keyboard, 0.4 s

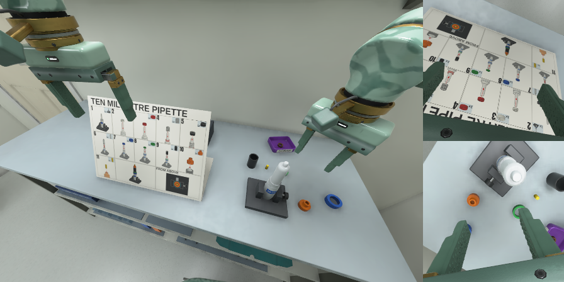R 240 256 207, -1 100 1, -63 -1 78, 58. L -228 166 253, 0 100 0, -99 0 11, 110. Base. Camera 486, 0 70 71, 100 0 0

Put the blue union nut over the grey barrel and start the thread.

R> d69 f55 s5
